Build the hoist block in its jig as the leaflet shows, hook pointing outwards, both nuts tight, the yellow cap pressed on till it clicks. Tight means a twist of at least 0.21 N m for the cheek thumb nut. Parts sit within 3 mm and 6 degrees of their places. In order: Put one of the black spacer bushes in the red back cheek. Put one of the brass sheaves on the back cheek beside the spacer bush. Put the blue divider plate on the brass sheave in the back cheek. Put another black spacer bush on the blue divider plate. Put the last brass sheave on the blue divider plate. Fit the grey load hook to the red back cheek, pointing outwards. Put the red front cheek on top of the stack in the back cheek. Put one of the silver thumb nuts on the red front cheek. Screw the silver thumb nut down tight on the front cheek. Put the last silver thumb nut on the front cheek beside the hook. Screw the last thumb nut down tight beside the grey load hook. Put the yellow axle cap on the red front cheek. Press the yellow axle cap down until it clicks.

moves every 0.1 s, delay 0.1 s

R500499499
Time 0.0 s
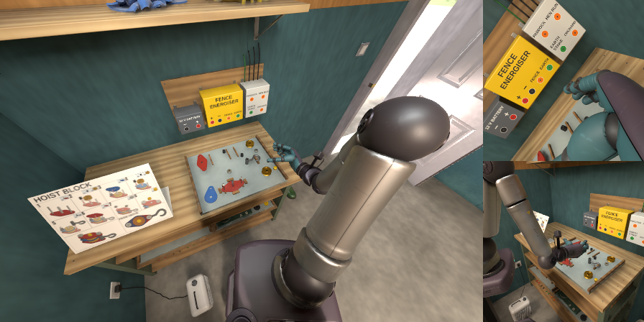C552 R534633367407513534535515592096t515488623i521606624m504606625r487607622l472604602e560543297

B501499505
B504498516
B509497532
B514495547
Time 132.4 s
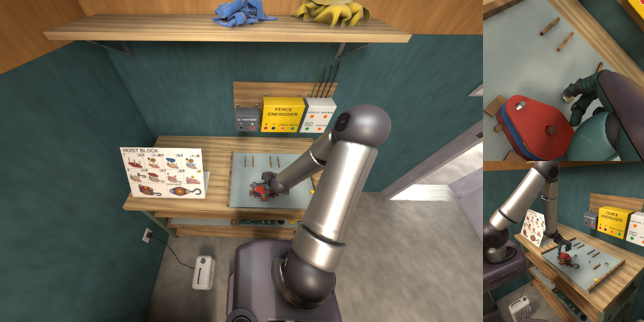C552 R532693359501600499489501599070t515492624i518602625m505551598r490540566l478539559e564559316

hold
Rm500499494
Rm500500495
R501498503500498500500t500515502i499489502
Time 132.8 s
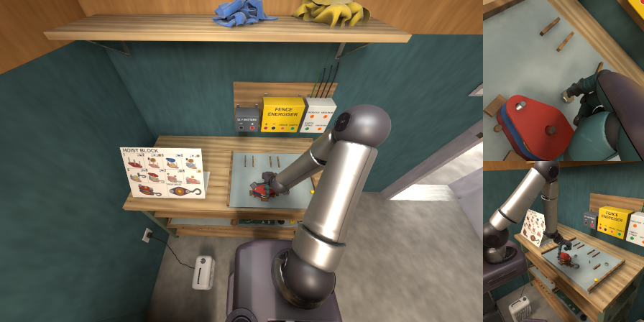C552 R532693359501600499489501599072t515488623i516605624m506543577r490540566l478539559e564559316

R503497511500494500500
R505497525500488500500t500513501i500487501
R508500540501482501500i500490500
R510506551501477501500t500506500i500491500
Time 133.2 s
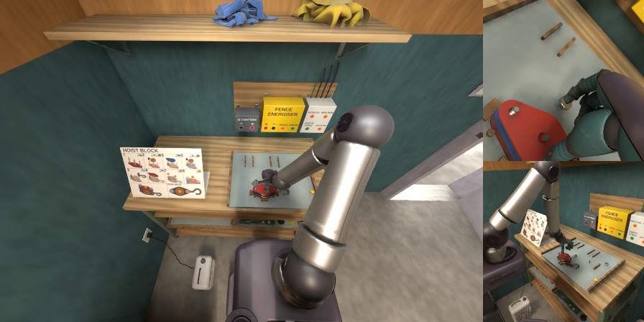C552 R532692364501600499481501598051t515502625i515591626m506544574r490540566l478539559e565559316

R512513555501474501500t500500498i500490499
R512518548501478501500t500501498i500490500
R509522533501484501500t500508499i500490500
R505519518t500511500i500495500
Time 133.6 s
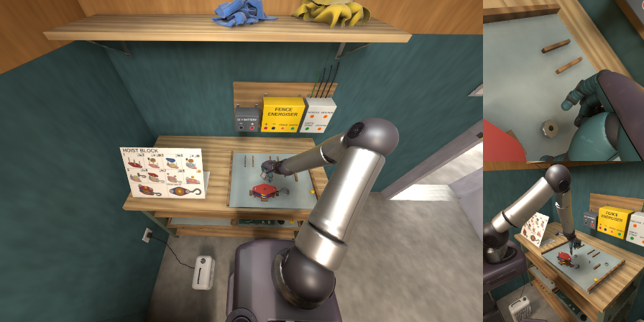C552 R535697381500600500456500590041t515506625i515579626m506544574r490540566l478539559e577569319

Rt500511500i500497500
R500505501t500501500i500496499
Rt501504500i501491499m500500498r500500499l501501499
R500500499500500500500t500499500i500499500m501500500r500501500l501500500
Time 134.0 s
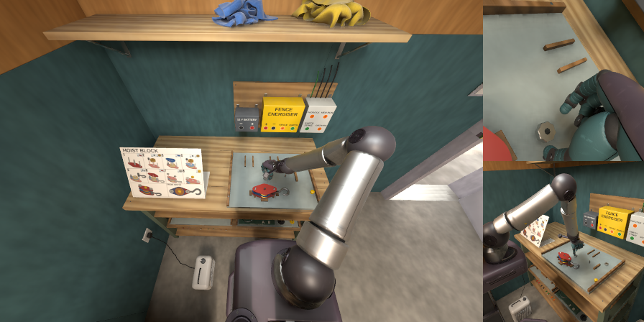C552 R536701384500600501452499588028t515515624i515573625m506543574r490540566l478539559e582576321

Rt500508499i500495499m500500499r500500499
Rt499503500i499504501m500500501r500500501l500500501
R500500499t500502500
R500503500500502500500
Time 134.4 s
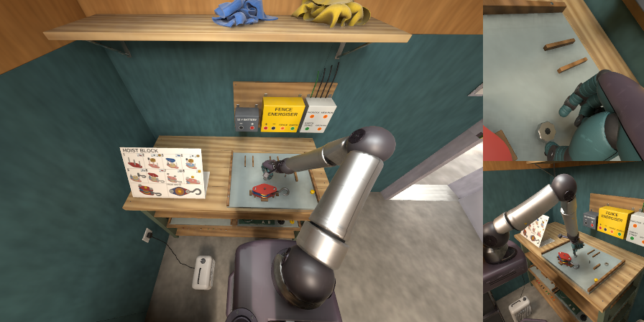C552 R536701384500600500452500588022t515520624i515571625m506543573r490540566l479539559e582576321

R500507500500504500500i500501500
R500511500500506500500
R501514499500507499500
R500516499500506500500
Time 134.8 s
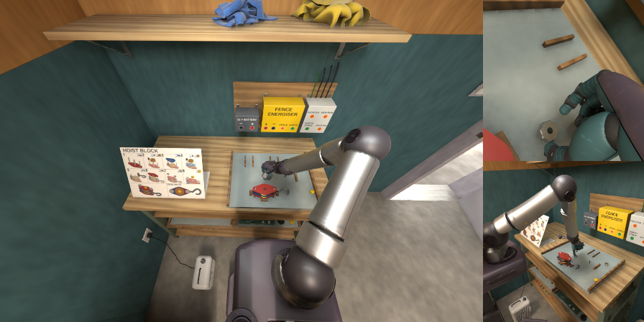C552 R536703384500600500456500590024t515520624i515574626m506543574r490540566l479539560e581577322

R500515499
R500512499500502500500
R500509499
hold
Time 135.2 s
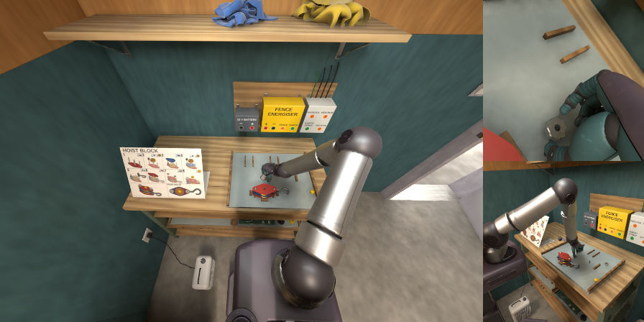C552 R536708384500600500460500591024t515520624i515574626m506543574r490540566l479539560e579580325

hold
hold
hold
Rt500512500i500487500
hold
